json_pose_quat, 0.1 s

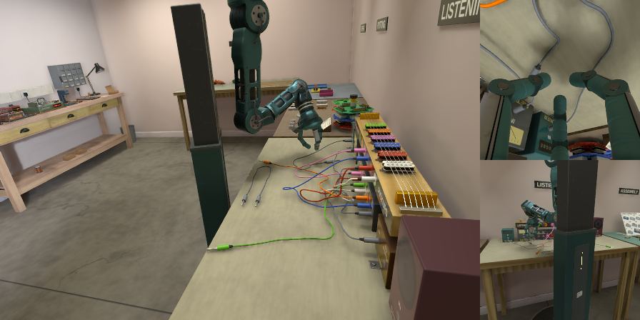R 320 64 84, 20 11 -97, -10 99 9, 29, tips 0 -22 152, 20 11 153, -19 11 152. Base. Camera -30 -1035 505, 3 92 -38, 99 -7 -10
{"arm": {"position": [0.320, 0.064, 0.084], "rotation": [0.105, -0.047, 0.992, 0.052], "gripper": 0.029, "thumb": [0.000, -0.022, 0.152], "index": [0.020, 0.011, 0.153], "middle": [-0.019, 0.011, 0.152]}, "base": [0.000, 0.000, 0.000]}

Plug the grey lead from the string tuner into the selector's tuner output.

{"arm": {"position": [0.350, 0.053, 0.064], "rotation": [0.057, -0.077, 0.995, -0.001], "thumb": [0.000, -0.023, 0.152], "index": [0.019, 0.011, 0.153], "middle": [-0.021, 0.011, 0.152]}}
